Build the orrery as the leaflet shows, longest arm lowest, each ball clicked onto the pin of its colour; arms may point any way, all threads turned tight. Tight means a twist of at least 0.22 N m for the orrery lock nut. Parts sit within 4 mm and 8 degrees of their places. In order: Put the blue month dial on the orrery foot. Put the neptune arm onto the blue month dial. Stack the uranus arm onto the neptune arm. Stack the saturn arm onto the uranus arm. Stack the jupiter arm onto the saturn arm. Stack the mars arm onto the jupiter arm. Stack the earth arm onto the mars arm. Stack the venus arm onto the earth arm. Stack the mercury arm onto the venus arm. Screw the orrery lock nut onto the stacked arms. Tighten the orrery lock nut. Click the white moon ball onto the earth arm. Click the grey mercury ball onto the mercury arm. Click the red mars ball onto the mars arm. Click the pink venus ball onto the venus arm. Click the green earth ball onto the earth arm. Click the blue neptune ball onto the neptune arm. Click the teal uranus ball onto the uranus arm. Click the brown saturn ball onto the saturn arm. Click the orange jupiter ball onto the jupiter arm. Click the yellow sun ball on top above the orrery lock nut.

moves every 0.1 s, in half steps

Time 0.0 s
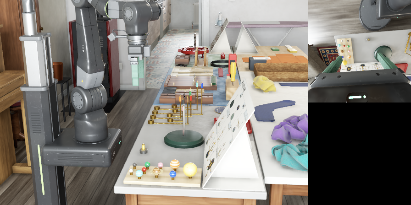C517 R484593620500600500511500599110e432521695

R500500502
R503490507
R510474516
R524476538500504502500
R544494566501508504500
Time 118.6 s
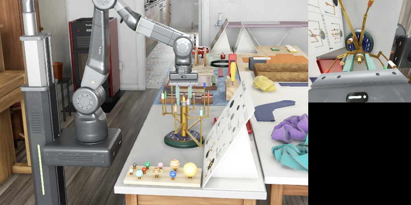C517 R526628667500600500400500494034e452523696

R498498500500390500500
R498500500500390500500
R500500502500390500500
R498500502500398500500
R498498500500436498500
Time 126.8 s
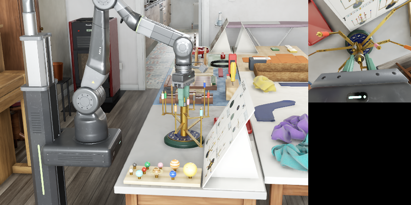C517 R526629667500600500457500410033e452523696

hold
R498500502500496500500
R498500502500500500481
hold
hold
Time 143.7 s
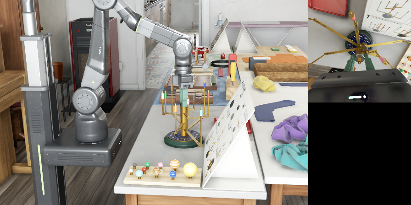C517 R526629667500600500512500401029e452524696

R500500500500514500500
hold
hold
R500500500500502500510
R500500500500502500505
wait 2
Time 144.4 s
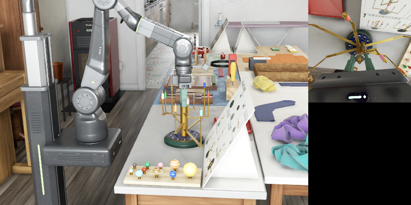C517 R526629667500600500507500400035e452524696

hold
hold
R498498502500482500500
R498498502500446500500
R498500500500440500500
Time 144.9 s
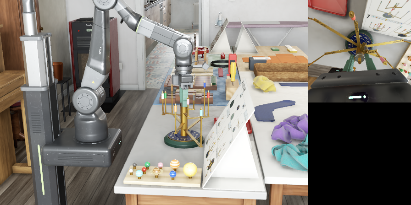C517 R526629667500600500525500403034e452524696

R498500500500468500500
hold
hold
R500498500500500498481
hold
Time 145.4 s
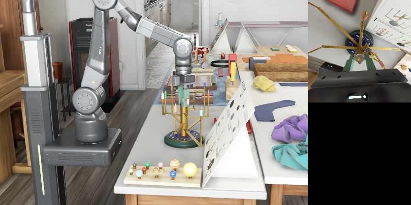C517 R526629667500600500538500408034e452524696

R498500500500500500500
hold
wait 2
R498500500500510500500
R498500500500528500500
R498500502500544500500
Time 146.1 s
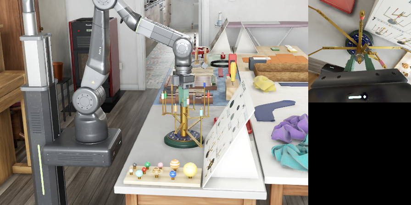C517 R526629667500600500531500405029e452523696

R500500502500550500500
R500500500500540500500
hold
R498500500500508500500
hold
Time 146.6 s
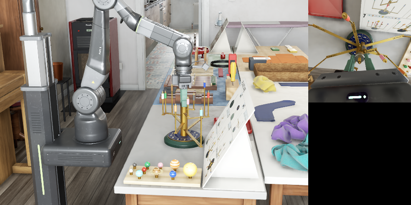C517 R526629667500600500506500400029e452523696

hold
R498500500500504500510
R498500500500504500505
hold
hold
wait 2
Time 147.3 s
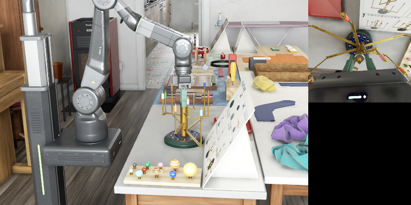C517 R526630667500600500505500400034e452523696

hold
hold
R500478502
R498454500
R490430486
R482420471
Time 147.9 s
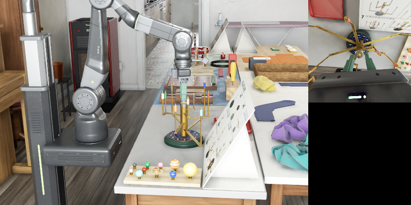C517 R526623666500600500504500400034e447522696

R468436448
R455464426
R449490415
R447510413500498502497
R447520413
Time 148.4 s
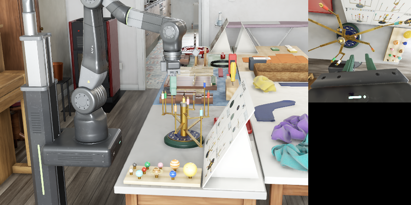C517 R514612646500600501505501400034e441522694

R449522413
R447522413498500500493
R447522413498500500493
R447522413
R447524413498498502497
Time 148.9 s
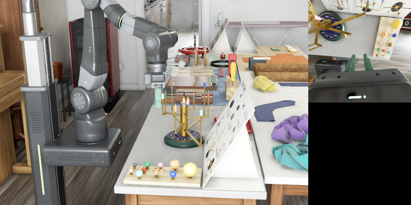C517 R500618622500600501505501400024e444523686

R448522411
R447522413
R449524413
R451528415
R452540421
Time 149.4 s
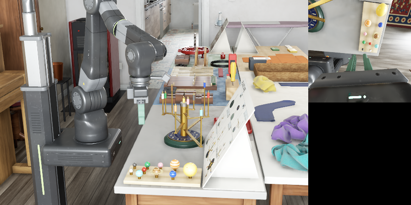C517 R486625598500600500506500400021e448526673

R457556430
R468574446
R478588462
R487594482
R495590493
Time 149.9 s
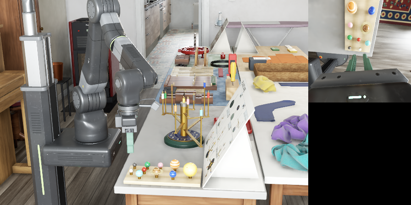C517 R477646585500600500506500400021e453533656

R500570502
R500546502
R500520502
R500504502
hold
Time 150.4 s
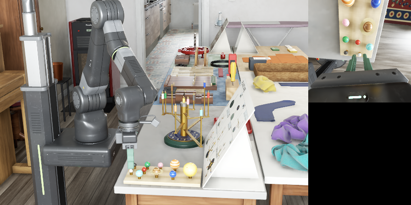C517 R477657585500600500506500400021e456537651

hold
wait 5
R500510502
R500520502
R500524502
R500522502
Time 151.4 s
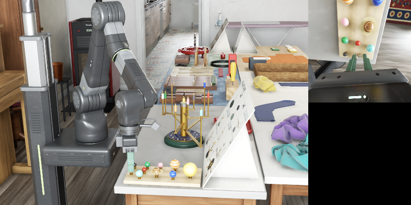C517 R477660585500600500506500400021e458538649

hold
R498504502
hold
R500498502500500500479
R500498502
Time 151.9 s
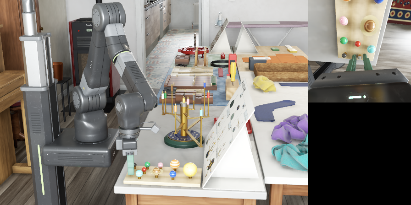C517 R477662585500600500506500400021e458539648

hold
hold
hold
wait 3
R500490502
R500478502
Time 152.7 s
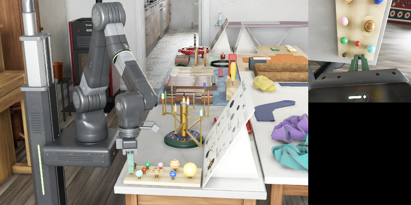C517 R477661585500600500506500400010e458539649

R500462502
R501448506
R503428517500496500500
R509412530500494500500
R516412551500490500500
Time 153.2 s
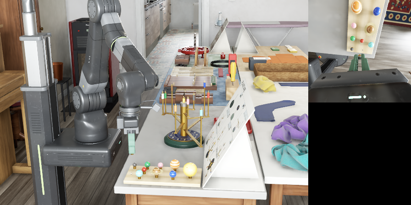C517 R479643589500600500509500400010e453532659

R521422570500488500500
R525436583500486500500
R528450592502484500500
R529456594502482500500
R529458596502482498500
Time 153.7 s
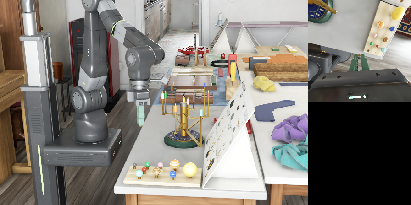C517 R487628613500600499524500403010e445524680

R529458598502482498500
R529460598502482500500
R531460596500482500500
R531460596500482500500
R529458596502482500500
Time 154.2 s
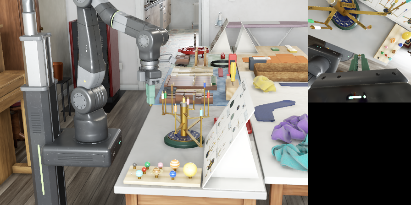C517 R495617639500600499540499408010e434521695

R529458596502482498500
R531460596502484498500
R531462596502486500500
R533470596502486500500
R530482592502488500500
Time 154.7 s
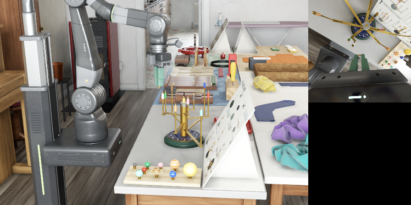C517 R503607665500600499553499415010e423520701

R520506562502492500500
R511526530
R505524509
hold
R500500500
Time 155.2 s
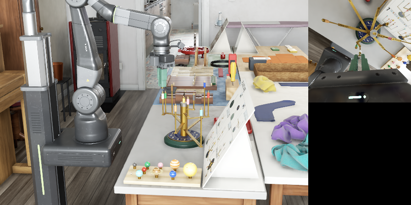C517 R505610671500600500555500416010e424520701

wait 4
R500502498
hold
R500500500
hold
hold
R500508500
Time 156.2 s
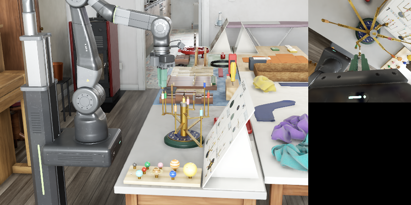C517 R505611671500600500555500416010e424520700

R500516500
R500514500
R500510500
R500508500
R500506500
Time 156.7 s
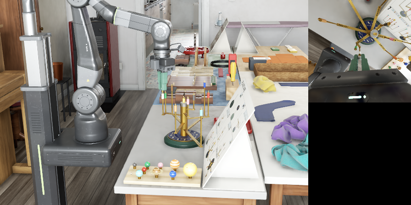C517 R505614671500600500555500416010e425520700

R500504500
hold
hold
hold
R498504502
R500510502
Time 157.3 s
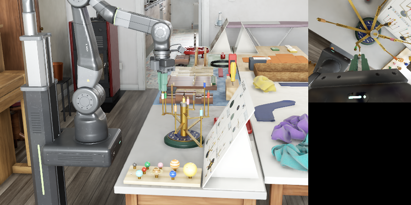C517 R505615671500600500555500416010e426520700

R500514500
R500518500
R500518500
R500516502500500500500
R500506502
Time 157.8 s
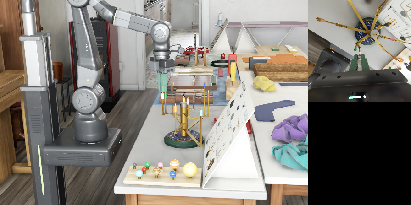C517 R505615671500600500555499416010e426520700

R500496502
R500494502
hold
hold
R498494500500500500511
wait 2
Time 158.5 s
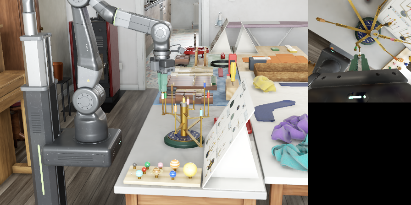C517 R505615671500600500555500416010e425520700

hold
hold
R500498502
hold
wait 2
R497484493
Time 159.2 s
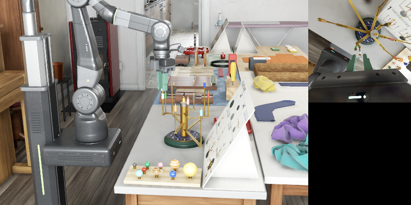C517 R505614671500600500555500416021e425520700

R493472481
R482486448
R472510421
R468528408
R468536408
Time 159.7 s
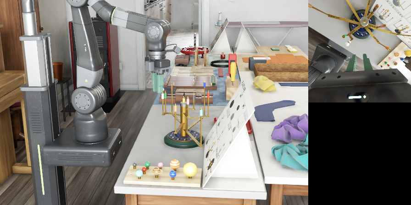C517 R500614655500600500555500416021e427520700

R468540408
R468542408
R468542408
R468542408500498500503
R468542408
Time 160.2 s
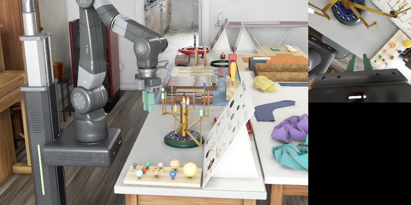C517 R491625630500600501555501417021e438521691

R468542408498500500500
R468544408
R470546410
R471554414
R474564423
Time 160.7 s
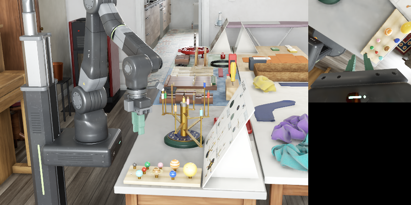C517 R483637606501600501555500417024e448526673

R481576442
R488580462
R493568483
R497546495
R500522502
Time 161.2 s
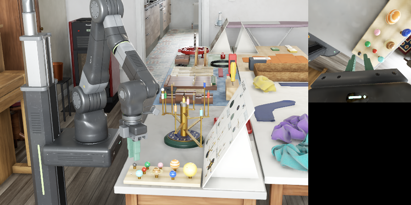C517 R480656596500600501555500417024e456533659

hold
hold
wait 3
R499498504
hold
hold
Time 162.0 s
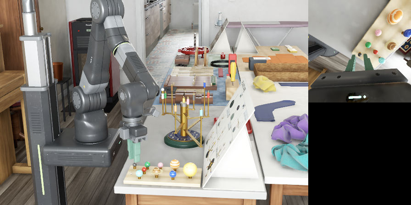C517 R480656596500600500555500417024e456533658

hold
R500510500
R498522502
R498526502
R500522502
R500514502
